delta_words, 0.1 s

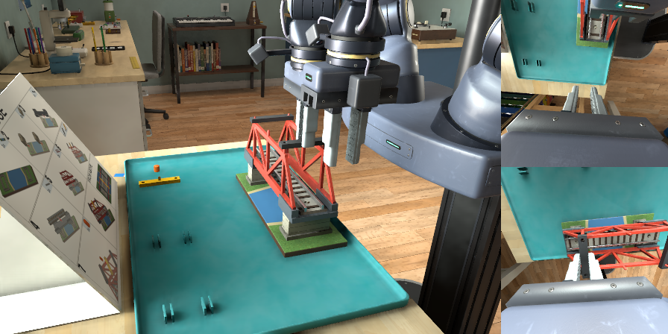R 97 254 671, 0 100 0, -28 0 96, 15. L 124 219 514, 0 100 0, 96 1 29, 22. Base. Camera 444, 0 42 91, 100 -1 0

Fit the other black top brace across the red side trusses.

R down 6 close 15 L right 0 tipaway 0 B500500500
